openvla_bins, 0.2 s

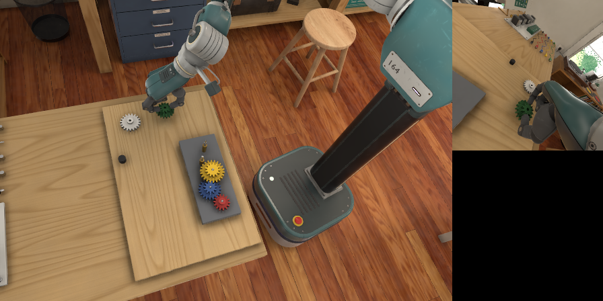R -160 -108 858, -14 45 88, -93 25 -27, 14, tips 18 27 107, 18 65 108, 6 45 63, -10 41 57, -22 41 51. Base. Camera 771, 14 -45 -88

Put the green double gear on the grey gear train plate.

142 134 105 127 130 132 0 128 128 128 128 128 128 128 128 128 128 128 128 128 128 128 128 128 128
